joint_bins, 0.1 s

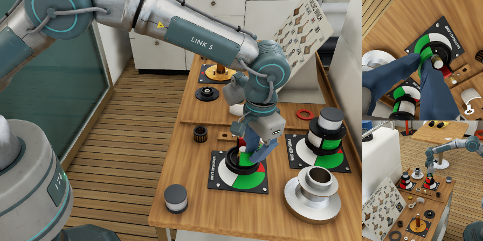R joints 14 51 66 0 64 -28, 702 -171 106, -1 1 -100, -23 97 1, 7. Torso joints 182. Camera 473 -624 634, 10 76 -64, 98 -19 -7

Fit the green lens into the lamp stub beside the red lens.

128 128 129 128 127 128 0 128
